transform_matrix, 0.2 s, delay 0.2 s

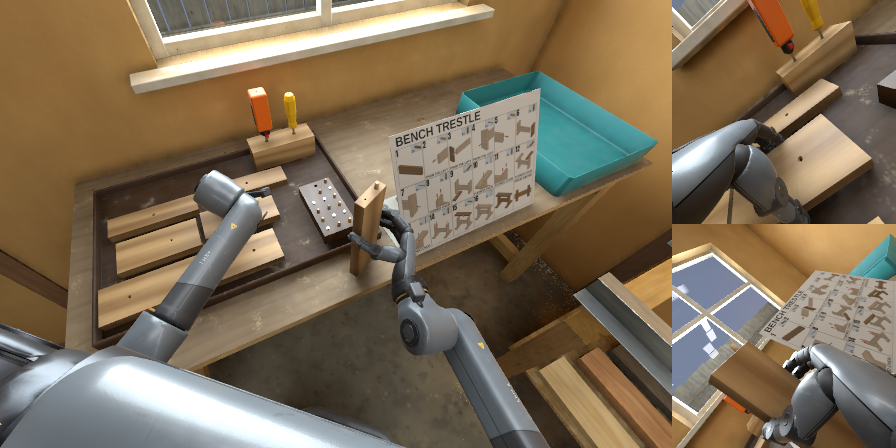R 488 65 1005, 38 93 2, 93 -38 1, 63, tips 17 7 124, 27 87 125, 6 87 125, -16 87 121. L 527 407 867, 0 -1 -100, -75 -66 0, 84, tips 16 4 124, 28 -96 125, 6 -97 125, -17 -97 121. Base. Camera 120 21 1499, 57 17 -80, 29 -96 0
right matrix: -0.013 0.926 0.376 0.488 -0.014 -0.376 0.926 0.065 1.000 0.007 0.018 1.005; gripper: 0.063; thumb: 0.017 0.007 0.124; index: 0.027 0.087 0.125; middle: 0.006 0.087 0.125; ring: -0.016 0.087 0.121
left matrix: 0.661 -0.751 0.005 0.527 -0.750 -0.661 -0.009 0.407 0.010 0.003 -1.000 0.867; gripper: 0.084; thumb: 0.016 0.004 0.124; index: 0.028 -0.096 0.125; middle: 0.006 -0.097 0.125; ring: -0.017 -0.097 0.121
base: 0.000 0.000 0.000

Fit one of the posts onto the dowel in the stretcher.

right matrix: -0.001 0.927 0.376 0.488 -0.008 -0.376 0.927 0.064 1.000 -0.002 0.008 0.999; gripper: 0.048; thumb: 0.021 0.055 0.111; index: 0.027 0.059 0.121; middle: 0.006 0.070 0.122; ring: -0.018 0.081 0.121
left matrix: 0.654 -0.757 0.005 0.528 -0.756 -0.654 -0.009 0.406 0.010 0.002 -1.000 0.909; gripper: 0.069; thumb: 0.019 -0.047 0.122; index: 0.026 -0.066 0.124; middle: 0.006 -0.080 0.124; ring: -0.016 -0.088 0.122
